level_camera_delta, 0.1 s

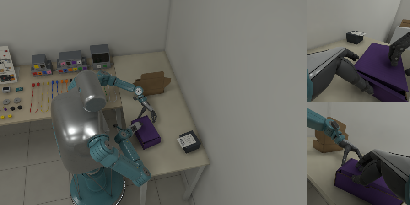R -36 1493 990, 4 82 58, 84 -34 42, 25, tips 14 28 124, 21 70 125, 4 66 124. L 38 1529 1074, -18 74 -65, -97 -1 26, 96, tips 15 12 123, 21 -104 125, 4 -107 126. Base. Camera 2387, 5 78 63, 100 -6 0

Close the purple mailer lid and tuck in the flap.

R498505500491500518503t501497501i500501500m501499500 L500500500t500499500i500499500m500500500 B500500500
